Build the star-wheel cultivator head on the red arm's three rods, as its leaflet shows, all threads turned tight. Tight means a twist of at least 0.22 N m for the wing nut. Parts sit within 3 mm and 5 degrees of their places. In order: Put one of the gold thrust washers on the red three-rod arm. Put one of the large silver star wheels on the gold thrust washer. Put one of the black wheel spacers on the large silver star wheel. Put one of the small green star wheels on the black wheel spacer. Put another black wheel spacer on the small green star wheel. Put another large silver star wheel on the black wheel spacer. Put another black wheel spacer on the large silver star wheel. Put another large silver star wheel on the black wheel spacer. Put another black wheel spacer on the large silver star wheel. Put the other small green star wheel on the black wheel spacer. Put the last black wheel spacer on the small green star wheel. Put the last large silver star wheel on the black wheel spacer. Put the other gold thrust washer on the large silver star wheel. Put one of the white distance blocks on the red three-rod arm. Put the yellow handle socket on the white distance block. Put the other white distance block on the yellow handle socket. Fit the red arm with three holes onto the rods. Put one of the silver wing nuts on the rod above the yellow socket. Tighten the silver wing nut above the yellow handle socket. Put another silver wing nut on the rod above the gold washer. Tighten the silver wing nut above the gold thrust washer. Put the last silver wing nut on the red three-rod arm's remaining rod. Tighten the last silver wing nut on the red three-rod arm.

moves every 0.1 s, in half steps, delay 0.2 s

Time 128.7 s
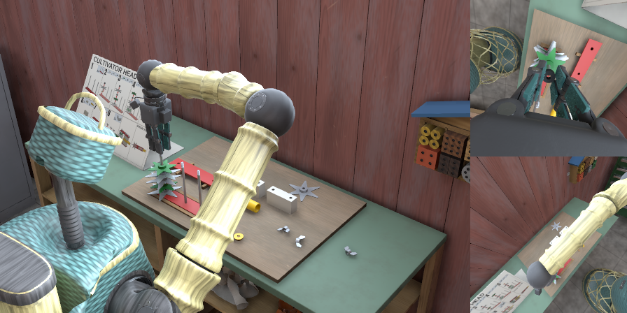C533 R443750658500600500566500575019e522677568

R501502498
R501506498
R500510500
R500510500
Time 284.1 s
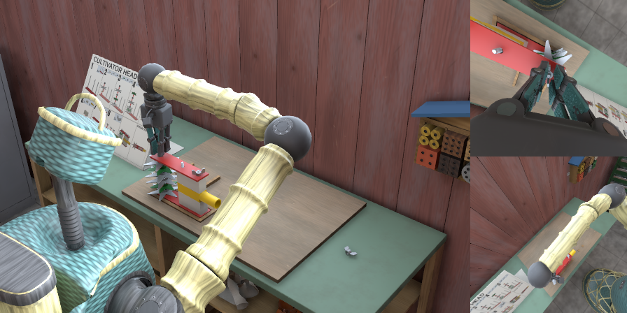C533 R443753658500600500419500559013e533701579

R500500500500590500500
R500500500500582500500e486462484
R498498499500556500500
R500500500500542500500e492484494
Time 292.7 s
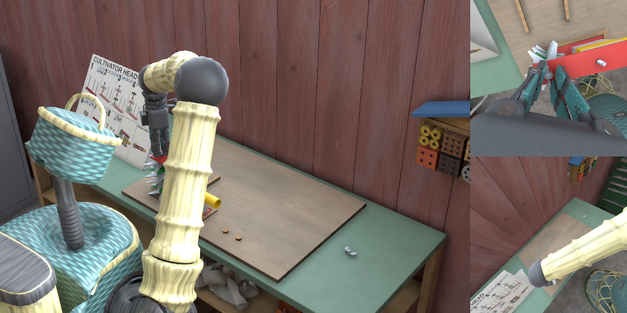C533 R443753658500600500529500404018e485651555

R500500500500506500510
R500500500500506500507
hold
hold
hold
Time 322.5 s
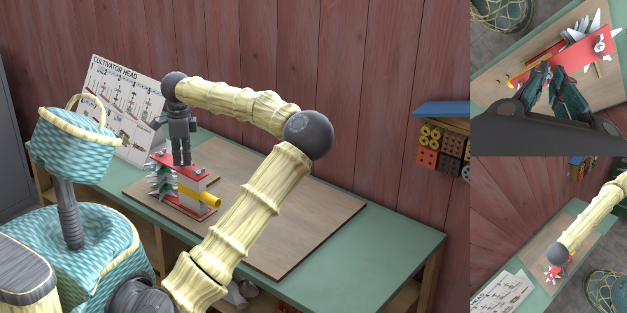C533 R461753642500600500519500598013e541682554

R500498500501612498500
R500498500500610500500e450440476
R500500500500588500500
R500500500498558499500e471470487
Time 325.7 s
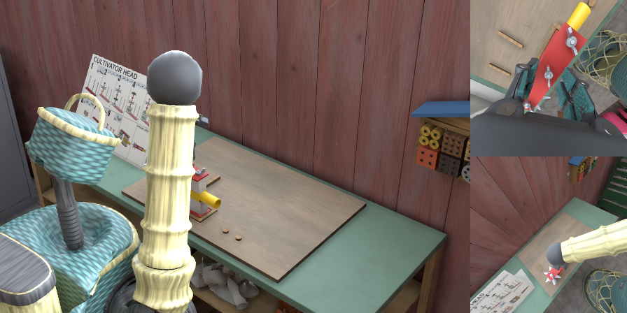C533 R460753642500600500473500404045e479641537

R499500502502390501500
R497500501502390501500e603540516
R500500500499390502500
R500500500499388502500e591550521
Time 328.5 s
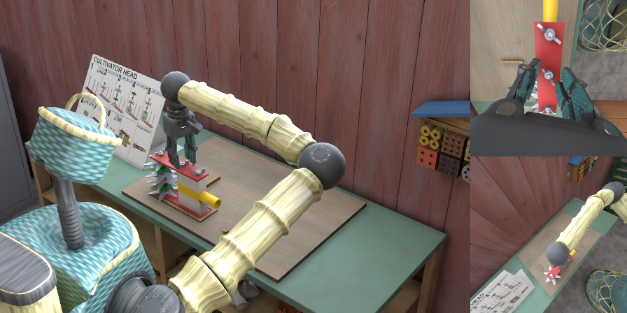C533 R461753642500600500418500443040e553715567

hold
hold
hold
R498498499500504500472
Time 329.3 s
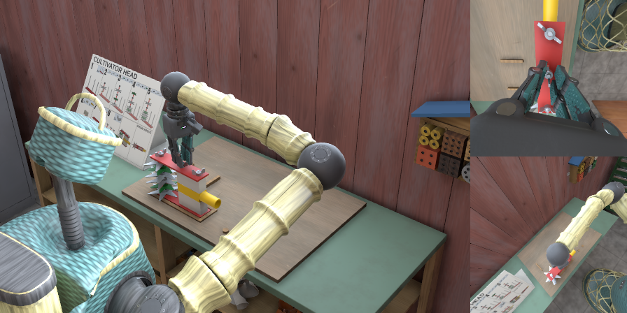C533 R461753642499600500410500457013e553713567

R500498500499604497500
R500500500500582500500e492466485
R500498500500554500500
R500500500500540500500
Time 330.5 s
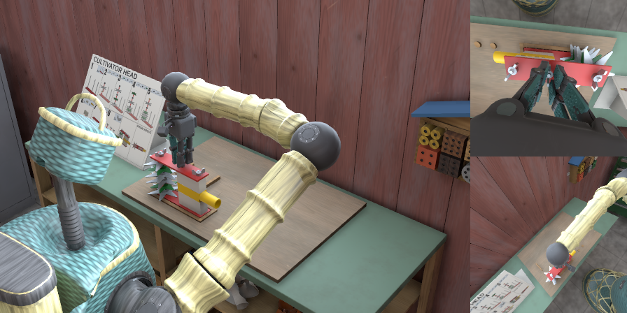C533 R461753642500600500458500591013e546692558

R500500500501612498500e469444477
R498498499501612498500
R499500502500610500500e460442477
R499500502498610499500e458446478
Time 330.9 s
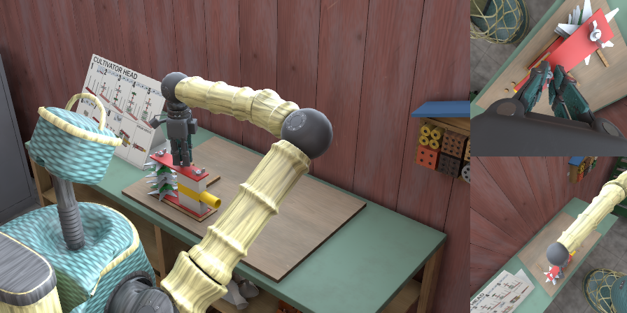C533 R461753642500600500540500592013e539680553

R500498500499612497500e453444477
R500498500501612498500
R500500500501610498500e443440475
R502500501500610500500
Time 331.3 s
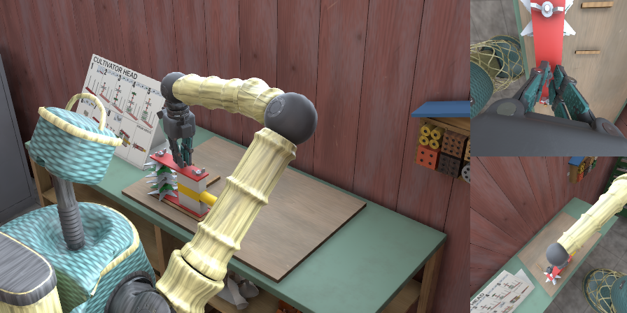C533 R460753642500600500595500531013e529667548

R502500501498612499500e431444477
R500498500499612497500
R500498500499610497500e419448478
R501498498501610498500
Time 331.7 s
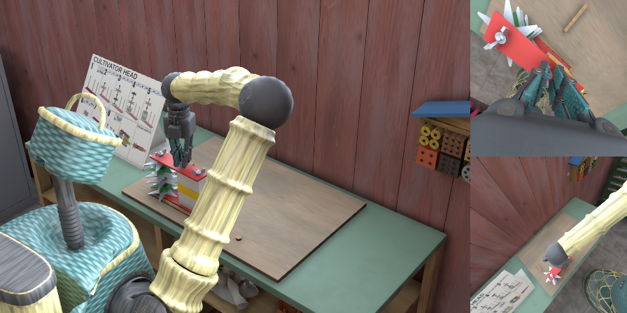C533 R461753643500600500587500450013e514655543

R501500498500610500500e411456480
R498500499499610497500e406460484
R500500500499612497500
R500500500501612498500e394468487
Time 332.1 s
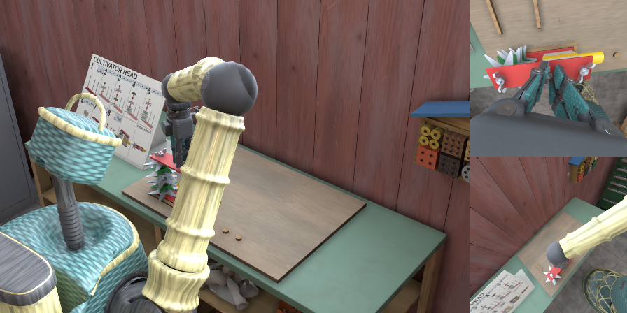C533 R461753642500600500521500402013e494645539

R500498500501610498532
R499498502500580500500
R499500502500536500500
hold
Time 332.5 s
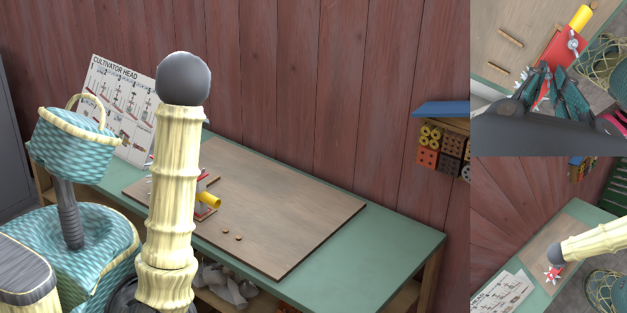C533 R460753642500600500448500414039e473640537

hold
hold
hold
R500500500500470500500e535506503
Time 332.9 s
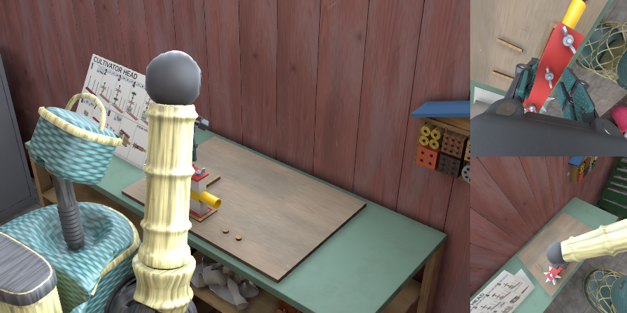C533 R461753642500600500445500416045e472640537

R500500500500426500500
R503500499500398500500e604522510
R500500500499390502500
R498500499499390502500e608536514
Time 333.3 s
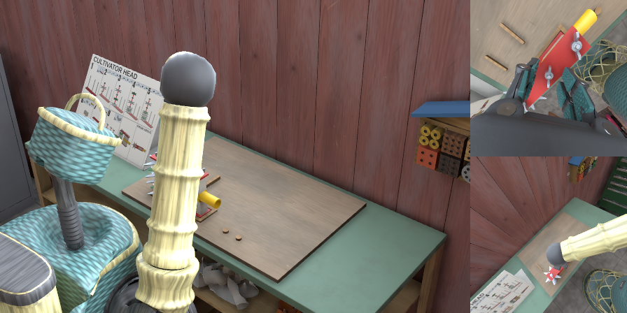C533 R461753642500600500489500401045e485642538

R498500499500390500500
R500500500502390501500e595546516
R499500502501390503500
R500500500499388502500e585554523
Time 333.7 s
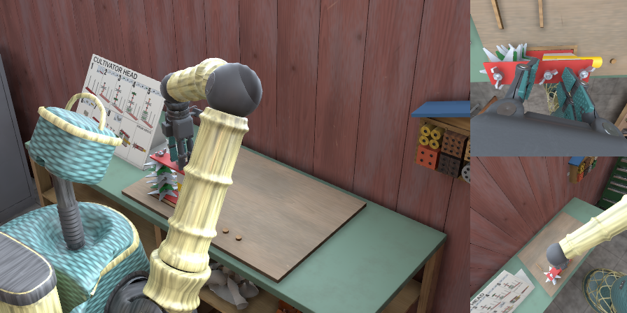C533 R461753642500600500567500425045e507651541

R500500500499388502500
R498500499500390500500e571558524
R500500500500390500500
R499500502499390502500e559560525
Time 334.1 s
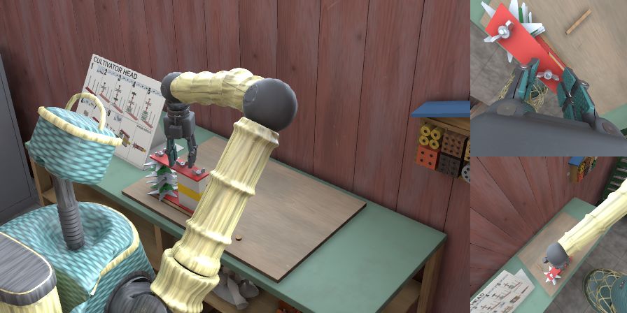C533 R461753642500600500600500500045e524663546

R497500501499390502500
R498502499500390500500e550560524
R498500499502390501500
R500500500501390503500e541560524
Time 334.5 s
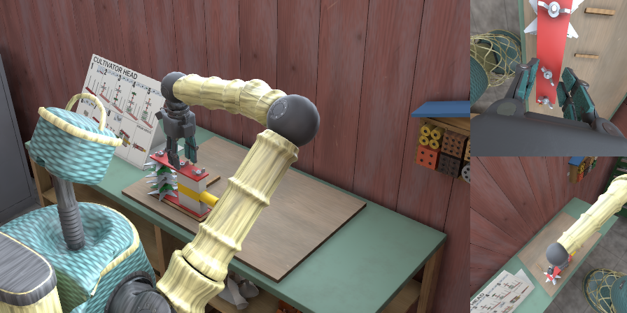C533 R461753642500600500567500574045e536676551

R500500500499388502500
R500502500500388500500e532558526
R497502501500390500500
R500502500500390500500e525556525
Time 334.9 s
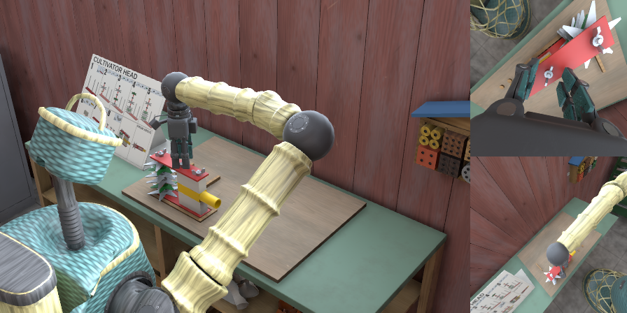C533 R461753642500600500489500599045e544688556

R500500500500390500500
R500500500500390500500e520554522
R497500501499392502500
R499500502499394502500e516552522
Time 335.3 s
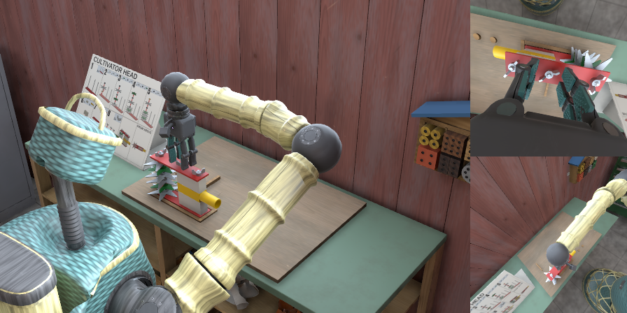C533 R461753642500600500419500558045e549700561

R500500500500396500500
R498500499500394500496e510546519
R498500499500394500500
R500502500500412500500e508540515
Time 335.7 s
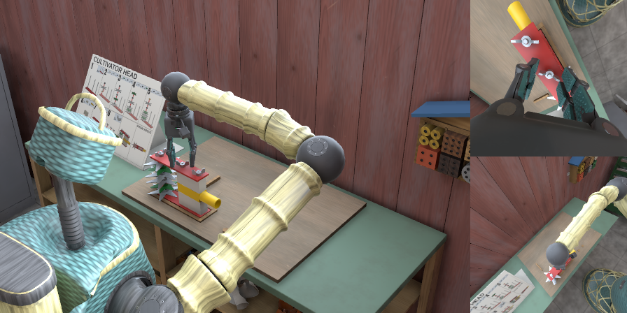C533 R461753642500600500402500482042e552710565

R500500500500452500500
hold
hold
hold
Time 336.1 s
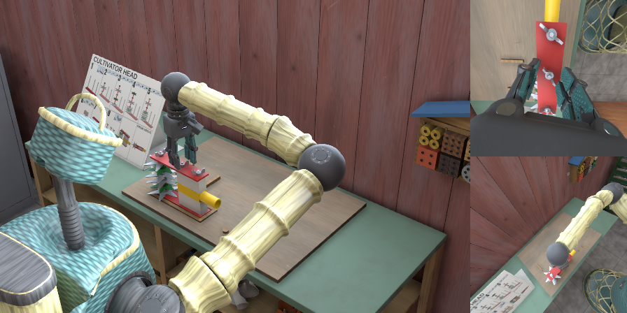C533 R461753642500600500417500444041e553715568

hold
hold
R498500499500504500472
R498500499500514500500
R500500500500548500500e498482492
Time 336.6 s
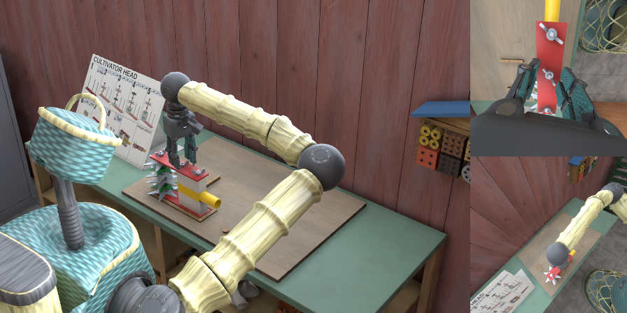C533 R461753642500600500416500445039e553715568

R500500500500584500500
R502500501500602500500e494458481
R500498500500606500500
R500498500500588500500e491462484
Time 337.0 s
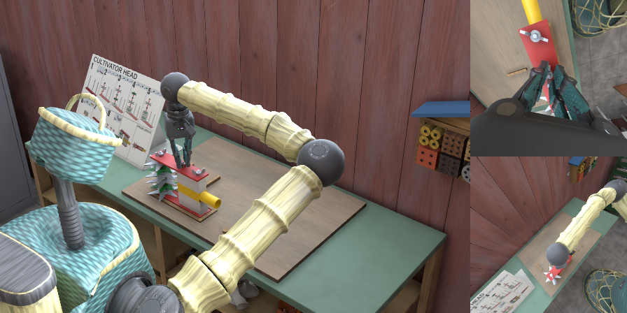C533 R461753642500600500400500496013e552709565

R500498500501560498500
R500500500500542500500
R500500500500536500500e497486494
R500500500500536500500
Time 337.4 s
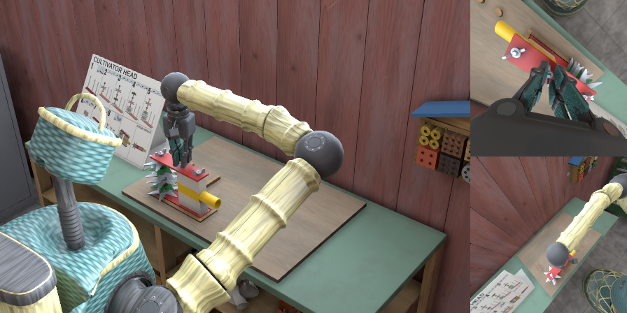C533 R461753642500600500411500546013e550702562

R500500500500536500500
R500498500499542497500e492482494
R500498500499568497500
R500500500500596500500e483454482
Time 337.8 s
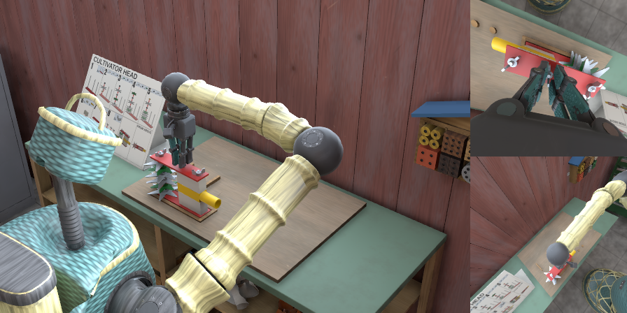C533 R461753642500600500428500569013e549698560

R498498499500608500500e480448478
R498500499500610500500e474446477
R500500500501612498500e469446477
R500498500499610497500
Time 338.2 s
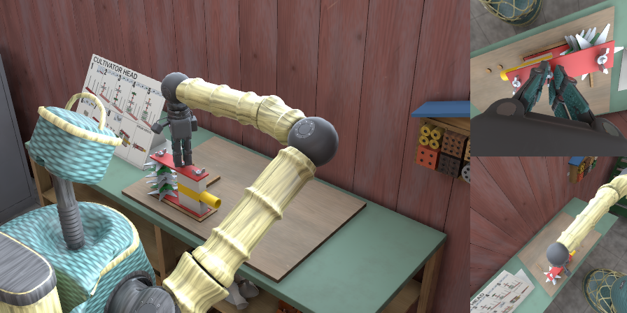C533 R461753642499600500497500600013e544687556

R500498500500586500500e471456482
R499498502500556500500
R502500501500542500500
R502500501500538500500
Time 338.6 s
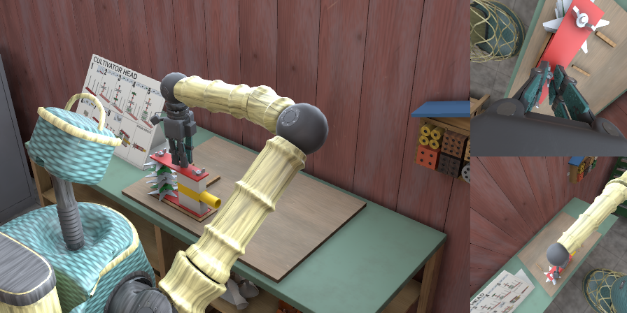C533 R461753642500600500557500582013e538678552

R500500500500538500500e488484493
R500500500501538498500
R500500500501560498500e474468489
R500500500498592499500
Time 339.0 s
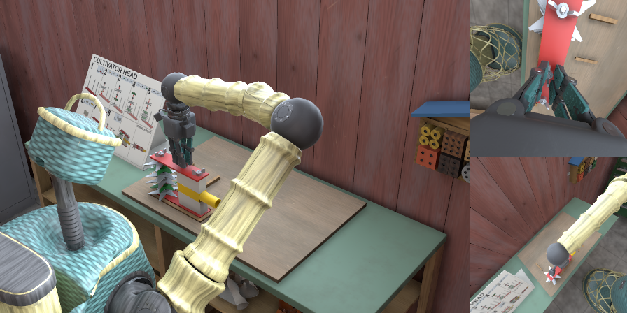C533 R461753642500600500579500562013e535674550

R500498500498610499500e442442476
R500498500501616498500e436442475
R500500500501594498500
R502500501500562500500
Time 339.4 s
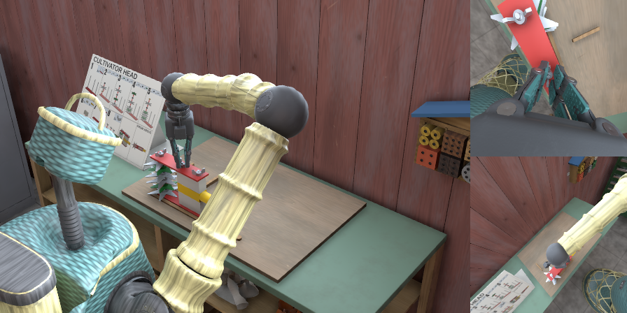C533 R461753642500600500599500490013e524662546

R502500501500544500500
R502500501500538500500e474482493
R499498497499538497500
R501498498499538497500e472482492
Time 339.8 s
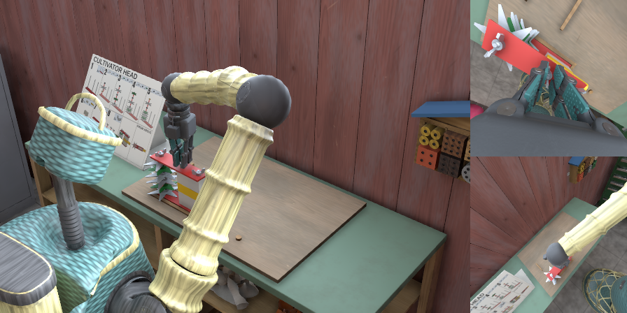C533 R461753643499600500588501452013e516656543

R498500499500560500500
R500500500500594500500e430460483
R500498500499612497500
R500498500499616497500e398456482
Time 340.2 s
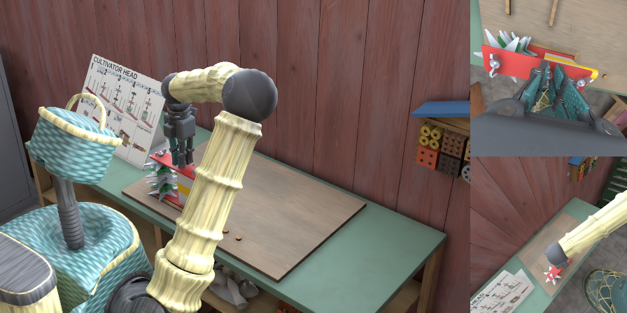C533 R461753642499600500555500416013e505650541

R500500500501616498500
R500500500501616498500e389468487
R500498500500616500500
R499500502500614500532e386482494
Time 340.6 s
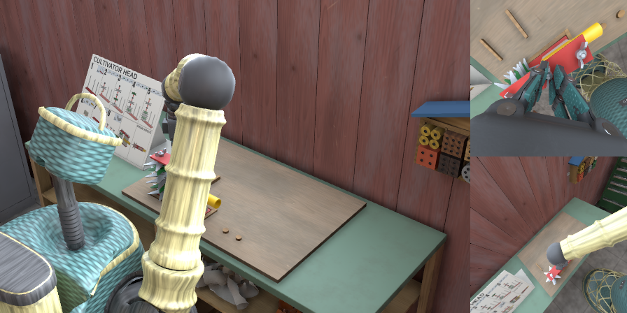C533 R461753642500600500471500404013e482642537

R502500501499580497500
R500500500499534497500
hold
hold
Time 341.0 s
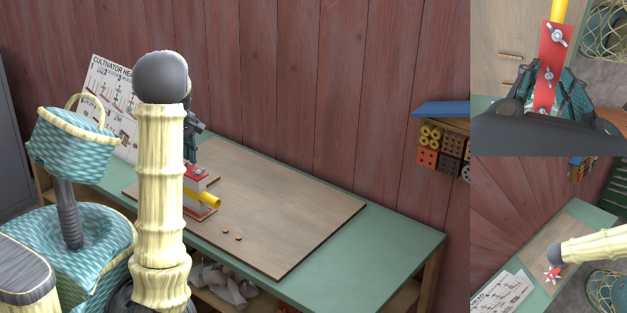C533 R461753642500600500423500437045e464639537

hold
R499500502500498500500
R500500500500468500500e540504501
R500500500502426501500
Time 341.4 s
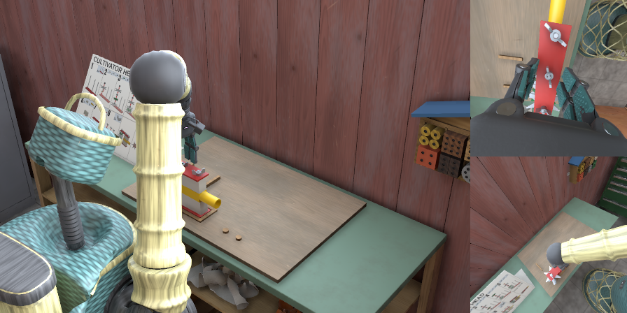C533 R461753642500600500423500436045e464639537

R503500499501402503500
R500500500499398502500e606520509
R497500501500398500500
R500500500500396500500e598532511
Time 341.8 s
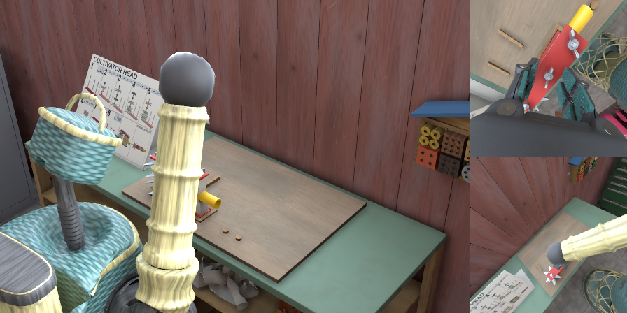C533 R461753642500600500477500403045e484642538

R500500500499396502500
R500500500499398502500e594542516
R500500500500398500500
R498500499502398501500e583546519
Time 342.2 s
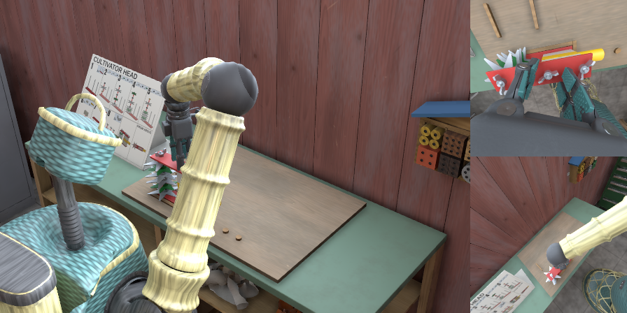C533 R461753642500600500553500415045e505650541

R498500499501398503500
R500502500499398502496e572554522
R499500502500396500500
R497500501500398500500e559554522
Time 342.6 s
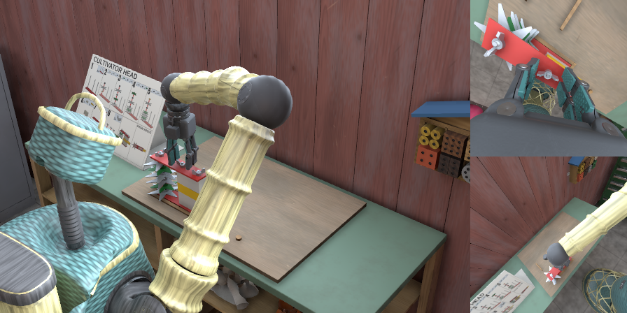C533 R461753642500600500597500477042e522660545

R498500499500428500500
R500502500499470502500
hold
hold
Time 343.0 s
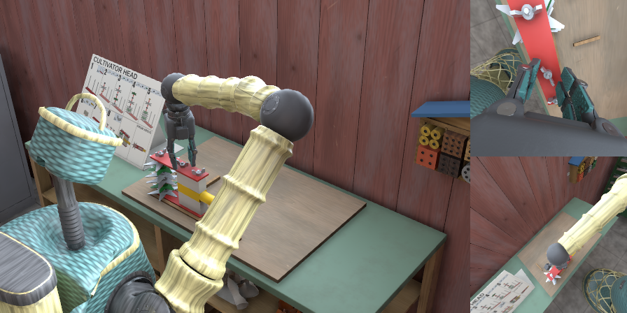C533 R461753642500600500596500529041e530668548

R502500501500504500472
R500500500500514500500
R498500499501546498500e475476491
R498500499499578497500
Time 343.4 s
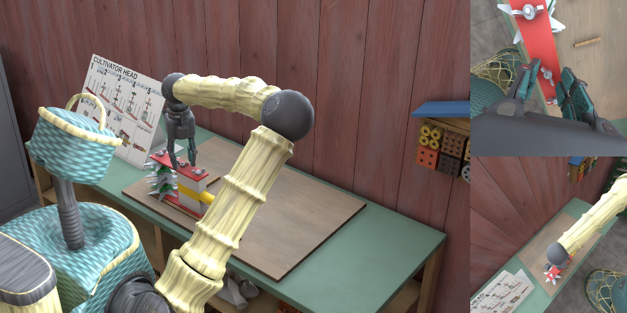C533 R461753643499600500597501524028e529668548

R499498497498594499500e443450479
R499498497500598500500
R500498500501596498500e434452479
R500498500499594497500
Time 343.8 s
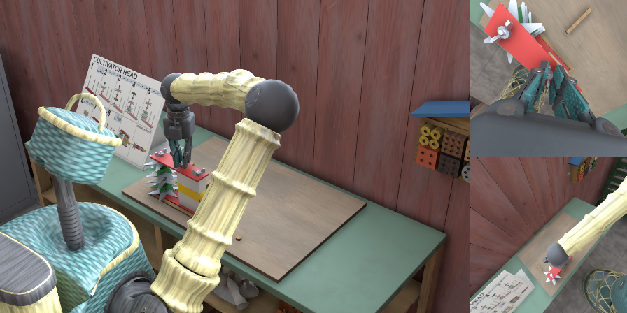C533 R461754642499600500592500461014e518658544

R500500500500586500500e436460484
R500498500500576500500
R500498500500572500500e440470489
R500500500501572498500
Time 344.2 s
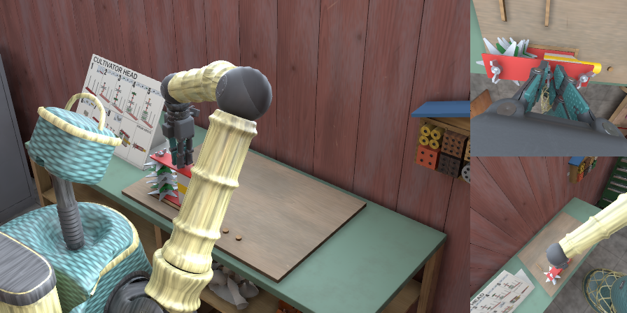C533 R461753642499600500549500413014e504649540

R500500500499572497500e438476490
R500500500498570499500
R500500500500570500500
R500500500501566498500
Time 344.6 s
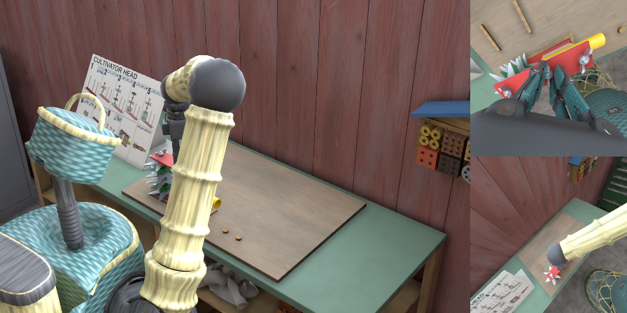C533 R461753642500600500497500400016e491644538

R500500500501542498500e457490495
hold
R500500500500506500500
R500500500498504499491
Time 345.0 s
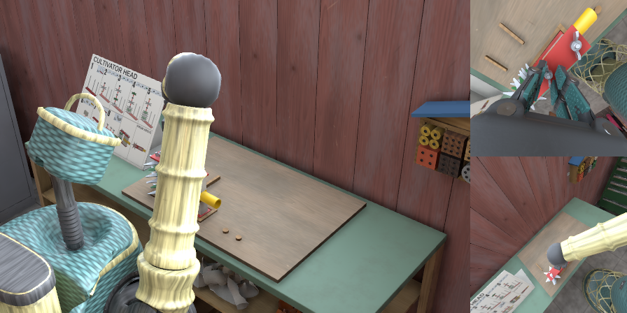C533 R461753642500600500467500405019e482641537

hold
R500500500500502500500
R500498500500504500510
R500498500500504500507
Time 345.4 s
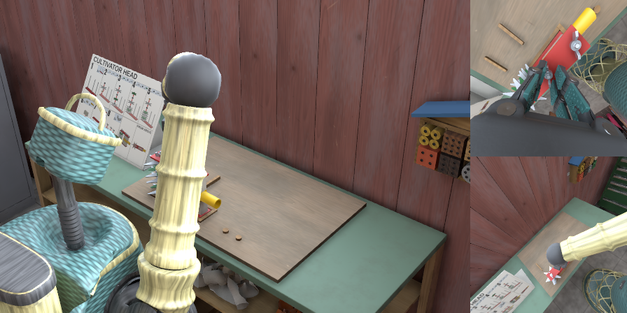C533 R460753642500600500467500405018e482642537

hold
hold
hold
hold
